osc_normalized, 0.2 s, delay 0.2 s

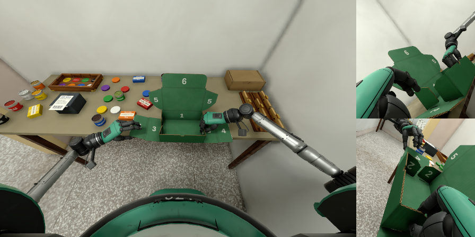R 423 -126 816, -4 28 -96, 23 94 27, 0, tips 13 41 122, 17 51 125, 7 45 62, -10 43 56, -22 42 51. L 399 203 850, 38 -70 -60, -28 53 -80, 51, tips 16 -13 124, 23 -79 125, 6 -79 125, -10 -40 66, -21 -40 60. Base. Head 0 49. Camera 106 0 1344, 60 0 -80, 0 -100 0

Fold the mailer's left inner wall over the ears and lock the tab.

[0.000, 0.000, 0.000, 0.000, 0.000, 0.000, 0.99, 0.000, 0.000, 0.000, 0.000, 0.000, 0.000, 0.000, 0.000, 0.000, 0.000, 0.000, 0.000, 0.000, 0.000, 0.000, 0.037, -0.171, 0.144, 0.100, 0.048, -0.072, -0.02, 0.000, -0.008, 0.000, 0.000, 0.000, 0.000, 0.000, 0.000, 0.000, 0.000, 0.000, 0.000, 0.000, 0.000, 0.000, 0.000, 0.000, 0.000, 0.000, 0.000]
